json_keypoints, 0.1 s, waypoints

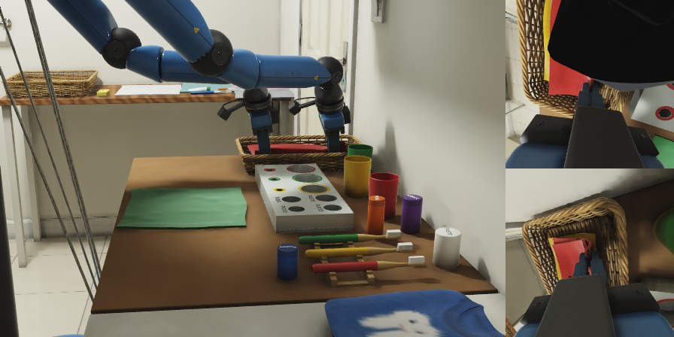R 717 -212 51, 32 21 -92, -47 -81 -34, 10. L 562 -122 53, 29 16 -94, -47 -84 -28, 5. Base. Camera -379 -1379 447, 56 78 -27, 81 -58 0
{"right": {"points": [678.1, -236.2, 162.3, 723.9, -199.2, 56.6, 709.7, -223.9, 46.2]}, "left": {"points": [527.3, -141.2, 165.9, 555.9, -132.7, 49.0, 567.6, -111.7, 56.1]}, "base": [0.0, 0.0, 0.000]}

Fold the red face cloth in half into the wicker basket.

{"right": {"points": [675.9, -240.0, 157.1, 720.8, -204.8, 50.7, 708.6, -226.1, 41.7]}, "left": {"points": [524.8, -144.7, 160.9, 553.2, -136.2, 44.0, 564.5, -116.1, 50.6]}, "base": [-0.1, -0.1, 0.000]}
